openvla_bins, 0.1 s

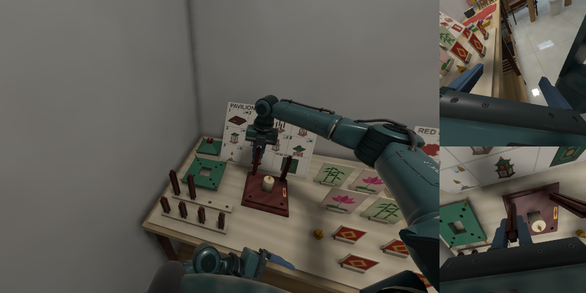R 154 32 652, 0 79 62, 96 17 -22, 18. L 153 361 400, 90 44 7, -41 88 -24, 110. Base. Camera 589, 0 -79 -62

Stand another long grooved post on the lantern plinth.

128 129 129 128 128 128 0 128 128 128 128 128 128 255 128 128 128
